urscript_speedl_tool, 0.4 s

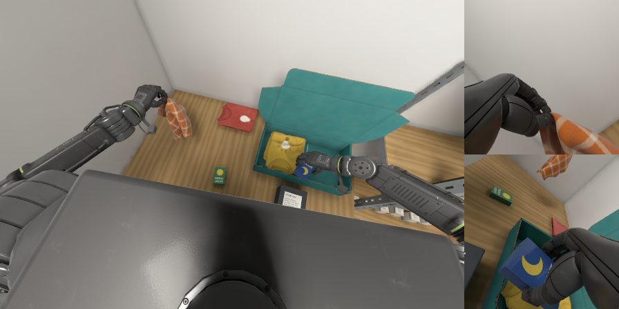R 299 602 206, -5 100 5, -81 -7 58, 50, tips 13 9 105, 18 71 105, 4 71 105, -11 71 102, -23 70 92. L -248 433 415, 19 79 59, -24 62 -75, 0, tips 13 -37 102, 18 -47 105, 3 -45 104, -11 -42 102, -23 -44 92. Base. Camera 1576, 0 91 41, 100 0 0

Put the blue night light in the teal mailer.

speedl(in_tool([-0.085, -0.087, 0.053, 0.09, 0.03, -0.38]), a=5) # right
rq_move(145) # right
set_thumb([0.000, 0.000, 0.000]) # right
set_index([0.000, 0.000, 0.000]) # right
set_middle([0.000, 0.000, 0.000]) # right
set_ring([0.000, 0.000, 0.000]) # right
set_little([0.000, 0.000, 0.000]) # right
speedl(in_tool([0.000, 0.000, 0.000, 0.00, 0.00, 0.00]), a=5) # left
rq_move(255) # left
set_thumb([0.000, 0.000, 0.000]) # left
set_index([0.000, 0.000, 0.000]) # left
set_middle([0.000, 0.000, 0.000]) # left
set_ring([0.000, 0.000, 0.000]) # left
set_little([0.000, 0.000, 0.000]) # left
set_base([0.000, 0.000, 0.000])
